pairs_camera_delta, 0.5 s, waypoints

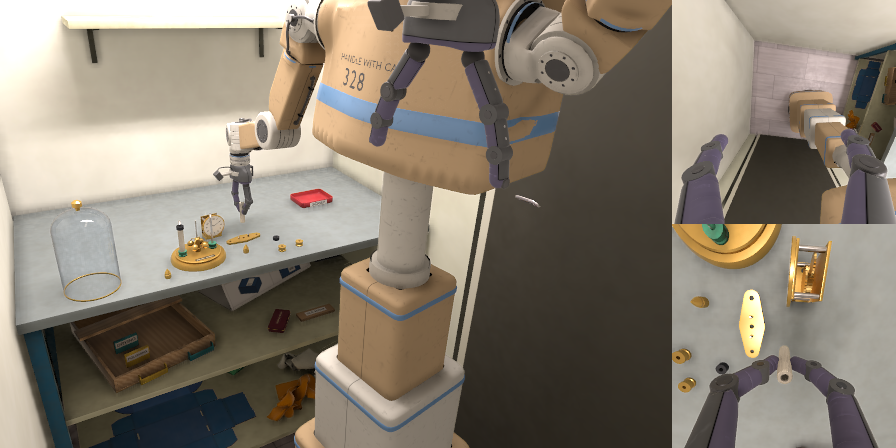R -290 -47 1557, -3 91 41, -62 -34 70, 9, tips 0 -12 145, 0 13 146. L 93 -70 481, -3 90 43, -64 -35 68, 126, tips 0 75 146, 0 -74 147. Base. Camera 1507, 4 -90 -43

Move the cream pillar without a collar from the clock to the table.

R: position x=+4 y=+21 z=+26 rotation rx=+0.7 ry=+0.0 rz=+0.0 grip=-9 thumb thumb_x=+0 thumb_y=+15 thumb_z=-7 index index_x=+0 index_y=-22 index_z=-11 | L: position x=+0 y=+0 z=+0 | base forward=+0 left=+0 turn_left=+0.0
